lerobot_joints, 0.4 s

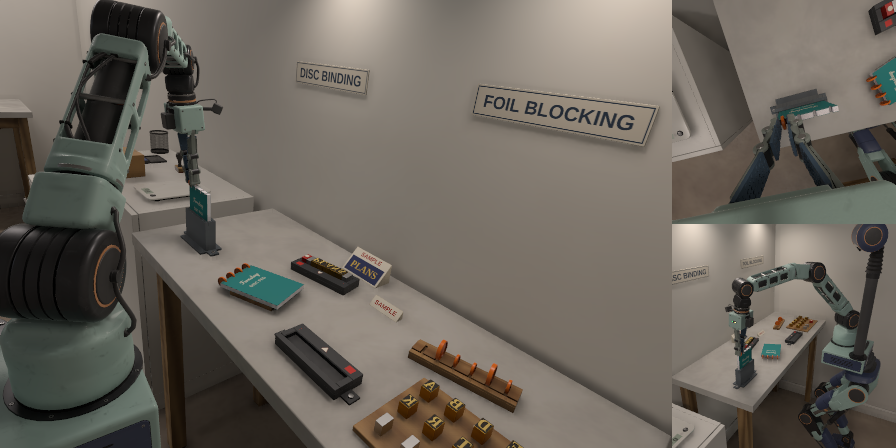R joints -56 40 8 62 -10 76 60, 357 527 177, 10 0 -99, 8 -100 0, 13. Torso joints 260. Base. Camera 13 -504 491, 59 72 -37, 80 -60 10
{"j1.pos": -56.0, "j2.pos": 39.5, "j3.pos": 8.1, "j4.pos": 62.1, "j5.pos": -10.5, "j6.pos": 75.9, "j7.pos": 59.8, "grip.pos": 9, "t1.pos": 260.4, "forward.pos": 0.0, "left.pos": 0.0, "turn_left.pos": 0.0}

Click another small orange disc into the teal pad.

{"j1.pos": -56.1, "j2.pos": 39.2, "j3.pos": 8.1, "j4.pos": 59.9, "j5.pos": -10.3, "j6.pos": 78.4, "j7.pos": 59.4, "grip.pos": 9, "t1.pos": 260.5, "forward.pos": 0.0, "left.pos": -0.2, "turn_left.pos": 0.0}
